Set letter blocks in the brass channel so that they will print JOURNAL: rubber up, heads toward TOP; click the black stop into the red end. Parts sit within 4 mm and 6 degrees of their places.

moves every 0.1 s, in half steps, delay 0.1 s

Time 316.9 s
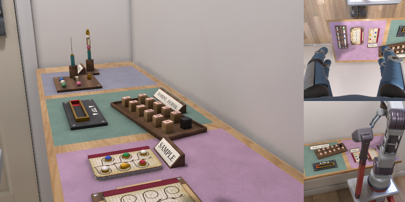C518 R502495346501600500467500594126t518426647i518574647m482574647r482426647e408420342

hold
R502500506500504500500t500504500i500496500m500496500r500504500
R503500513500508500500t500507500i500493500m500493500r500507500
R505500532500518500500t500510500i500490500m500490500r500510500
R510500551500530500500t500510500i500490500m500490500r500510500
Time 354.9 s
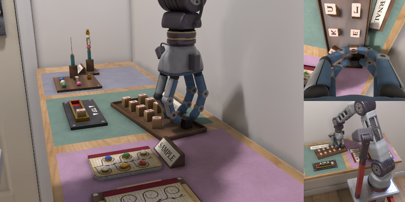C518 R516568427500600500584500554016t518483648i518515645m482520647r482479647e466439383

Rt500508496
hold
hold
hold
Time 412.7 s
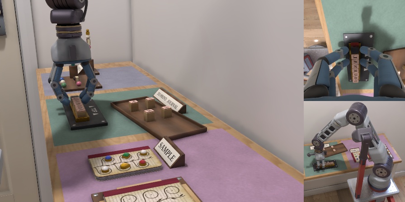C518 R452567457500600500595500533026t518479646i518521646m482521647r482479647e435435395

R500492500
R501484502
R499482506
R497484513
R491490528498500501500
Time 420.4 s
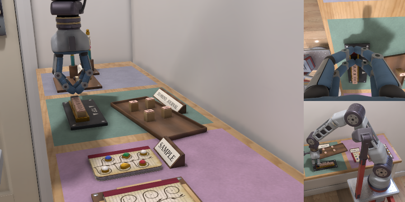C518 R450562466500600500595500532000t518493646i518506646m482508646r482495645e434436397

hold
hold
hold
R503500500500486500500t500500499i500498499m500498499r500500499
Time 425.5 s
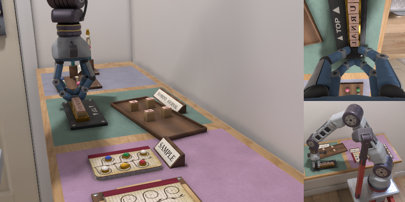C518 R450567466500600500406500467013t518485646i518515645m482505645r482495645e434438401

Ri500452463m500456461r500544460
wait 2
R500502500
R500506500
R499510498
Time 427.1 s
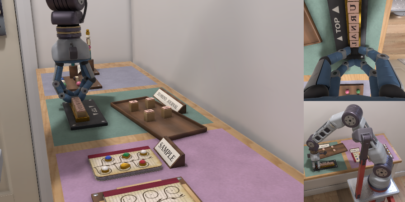C518 R450569466500600499406500467012t519486644i518515643m482504644r482496645e434439402

R500500500i500453468
hold
R500502500503500500500t500534479i500452465
hold
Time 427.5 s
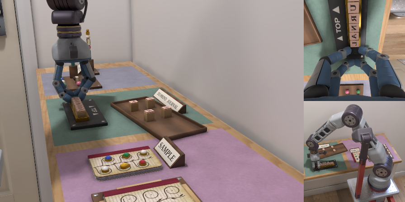C518 R450568466500600499406500467013t518487644i518515645m482504644r482496645e434439402

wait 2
R502502499t500519491i500471486m500474484r500526484
R502500499t500499500i500499500m500499500r500501500
Ri500500501m500500501r500499500
Rm500500499
Rt500500499i500500499m500500499
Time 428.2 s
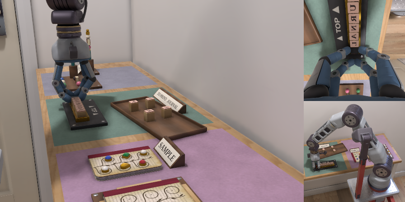C518 R450568466500600499406500467016t518484645i518517646m482506646r482493646e434438401

Ri500501500m500500499r500501499
Rt500496500i500505500m500504500r500496500
R500500500t500489502i500510501m500512501r500488501
R500492500t500485502i500516501m500519501r500481501
R500478500t500487502i500513501m500519501r500481501
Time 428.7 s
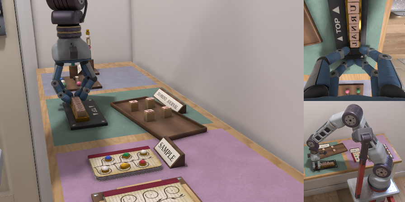C518 R450568466500600499406500467025t518480645i518521645m482511645r482489646e434438401

R500456500i500507500
R500438500t500498500i500501500m500507500r500493500
R500420500t500501500i500498500
R501410502t500502500
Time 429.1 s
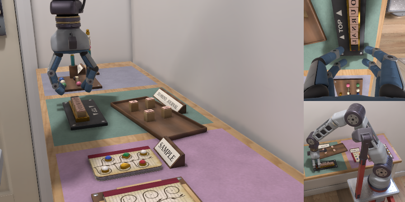C518 R450559466500600500406500467049t518468647i518533646m482529646r482471647e433434394

R501412502m500501500r500499500
R500422500
R500442500
R500462500
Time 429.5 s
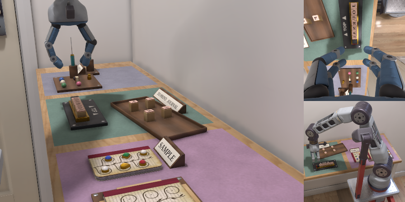C518 R450542465500600500406500467045t518469647i518531646m482530646r482470647e431430386

R501482502
hold
hold
hold
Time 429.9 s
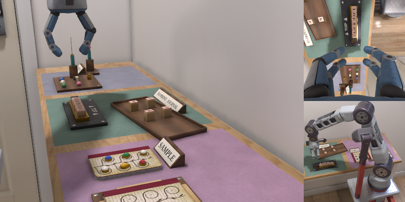C518 R450538466500600500406500467045t518469647i518531646m482530646r482470647e431429386

hold
hold
hold
hold
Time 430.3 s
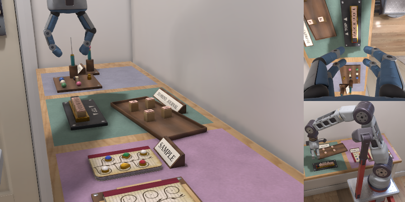C518 R450538466500600500406500467045t518469647i518531646m482530646r482470647e431429386

hold
hold
hold
hold
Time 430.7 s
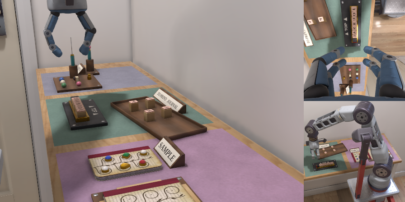C518 R450538466500600500406500467045t518469647i518531646m482530646r482470647e431429386

done
